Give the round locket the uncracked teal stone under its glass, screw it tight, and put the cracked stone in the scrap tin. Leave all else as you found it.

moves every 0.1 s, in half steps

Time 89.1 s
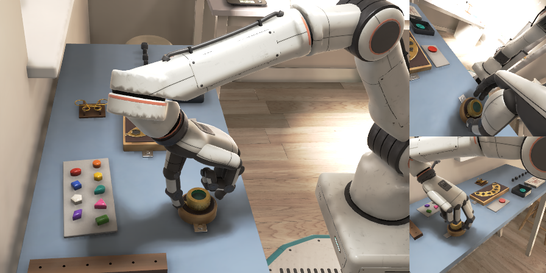C536 R509661429500600499581501558063t521524677i534608678m509609678r486558590l469555582e577580452

R502498501503398500500r500500503l501500502
R502496501503394500500
R501496498502396501500r500499502l500500501
R501496498502396501500
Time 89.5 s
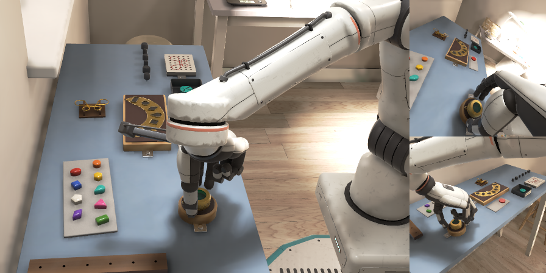C536 R509661429501600500517500599063t521524677i533608678m509609678r486558593l470555584e591573453

R503496500502396501500
R503496500499396502500
R503498500499394502500
R503498500499398502500
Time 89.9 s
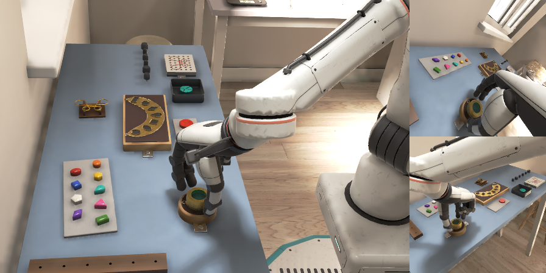C536 R509661429501600500441500581063t521524677i533608678m509609678r486557594l469555585e610566465

R506498500499400502500
R506496500499406502500
R504496501497420503500
R502496501496434502500
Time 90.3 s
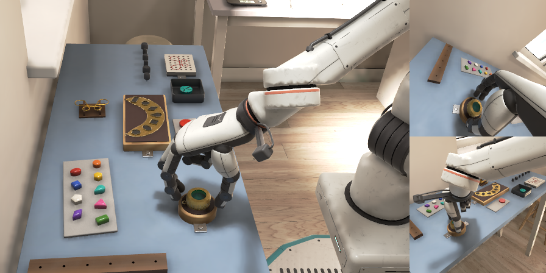C536 R509661429501600501403501525063t521524677i533608678m509609678r486557594l469555585e625565476

R502498501496440502500
R502498501496450502500
R502498501497456500500
R500496503499464502500
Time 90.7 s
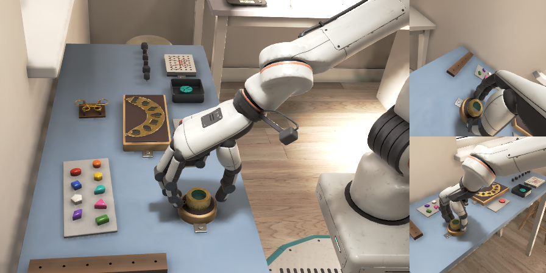C536 R509661429501600501401501485063t521524677i533608678m509609678r486557594l469555585e631565478

R500496503497480503500
hold
hold
hold
